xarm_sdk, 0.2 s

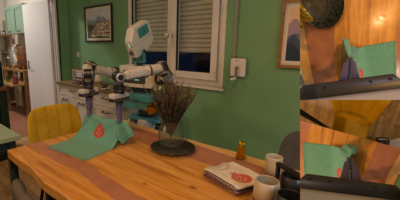R 569 -51 905, 0 0 -100, -100 9 0, 4. L 594 218 905, -1 0 -100, 100 -8 -1, 4. Base. Camera 1809 1197 1342, -83 -52 -20, -53 85 0
right.set_servo_cartesian([569.4, -51.3, 904.8, 179.8, 0.2, -95.0])
right.set_gripper_position(28)
left.set_servo_cartesian([594.1, 218.0, 905.0, -179.6, 0.1, 85.2])
left.set_gripper_position(25)
base.move(0.0, 0.0, 0.0)

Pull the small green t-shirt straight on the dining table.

right.set_servo_cartesian([557.5, -56.6, 937.8, 179.6, 0.1, -95.1])
right.set_gripper_position(10)
left.set_servo_cartesian([584.2, 212.2, 937.0, -179.6, 0.1, 84.6])
left.set_gripper_position(8)
